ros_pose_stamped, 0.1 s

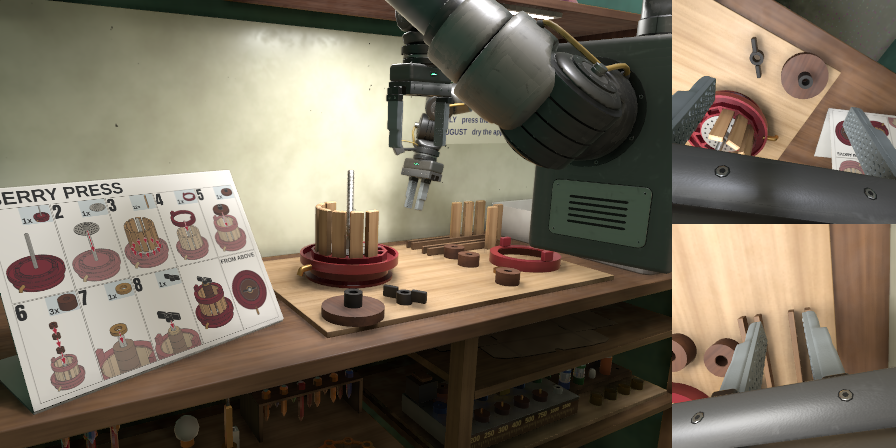R 676 -258 938, 4 25 -97, 98 -18 0, 32. L 364 132 1132, 0 0 -100, 0 100 0, 110. Base. Camera -203 853 1169, 71 -67 -20, -68 -73 2
right_pose: {position: {x: 0.6757, y: -0.2584, z: 0.9380}, orientation: {x: -0.763, y: -0.634, z: -0.096, w: 0.082}}
right_gripper: {position: 0.0321}
left_pose: {position: {x: 0.3635, y: 0.1319, z: 1.1315}, orientation: {x: 0.001, y: -1.000, z: 0.000, w: 0.000}}
left_gripper: {position: 0.1100}
base: {forward: 0.0000, left: 0.0000, turn_left: 0.000}

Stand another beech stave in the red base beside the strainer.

right_pose: {position: {x: 0.6752, y: -0.2572, z: 0.9391}, orientation: {x: -0.763, y: -0.634, z: -0.096, w: 0.082}}
left_pose: {position: {x: 0.3630, y: 0.1333, z: 1.1316}, orientation: {x: 0.001, y: -1.000, z: 0.000, w: 0.000}}
base: {forward: 0.0001, left: 0.0000, turn_left: -0.072}
